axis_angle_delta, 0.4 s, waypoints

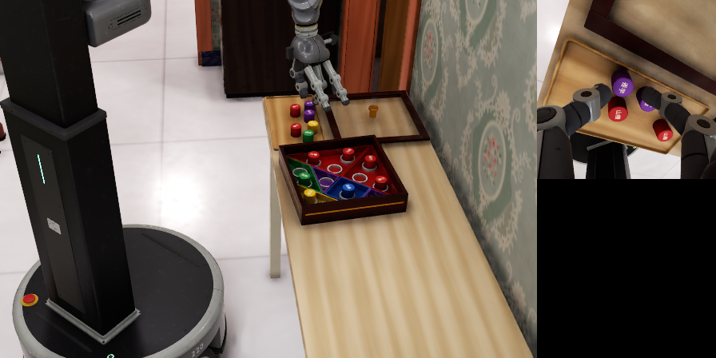R 551 -261 743, -5 -14 -99, -34 -93 15, 35, tips 0 -30 176, 30 125 157, 0 28 178, -30 125 157. Base. Camera -956 -1279 1814, 63 49 -60, 61 -79 0

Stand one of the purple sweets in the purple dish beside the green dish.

position: 0.0 0.0 -2.1; rotation: -0.27 -0.27 0.92 0.6; gripper: 3.5; thumb: 0.0 0.0 0.0; index: 0.0 0.0 0.0; middle: 0.0 0.0 0.0; ring: 0.0 0.0 0.0
base: 0.0 0.0 0.0
